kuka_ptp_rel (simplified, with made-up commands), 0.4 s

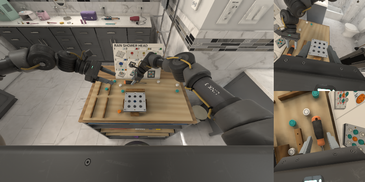R joints 83 -5 -124 40 -33 35 67, 661 39 44, 1 50 -87, 100 -2 0, 50. L joints 90 57 -94 118 -31 24 73, 470 134 284, -1 -87 -50, -100 1 0, 56. Torso joints 821. Base. Head 0 54. Camera 123 0 647, 58 0 -81, 0 -100 0

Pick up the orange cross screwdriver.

R: PTP_REL {A1 -1.42, A2 -1.07, A3 -0.84, A4 -2.80, A5 0.59, A6 1.06, A7 -0.51}
L: PTP_REL {A1 -0.04, A2 0.06, A3 0.00, A4 0.08, A5 0.00, A6 -0.03, A7 -0.01}
